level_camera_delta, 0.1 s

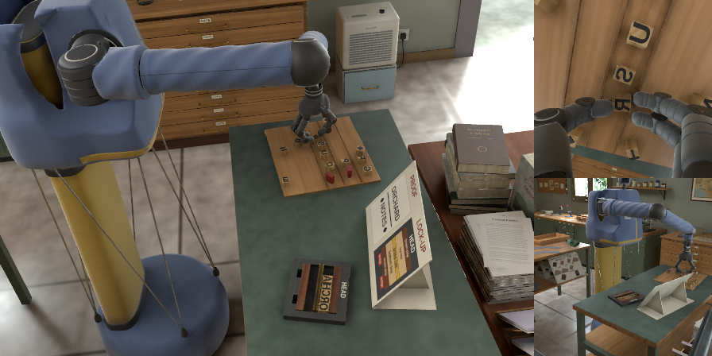R 77 1259 1709, 0 100 0, -91 0 -42, 26, tips 0 -25 158, 15 23 160, -15 24 160. Camera 1289, -5 64 77, 100 7 0

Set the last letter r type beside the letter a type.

R500500500500500500495t500504500i500495500m500495500
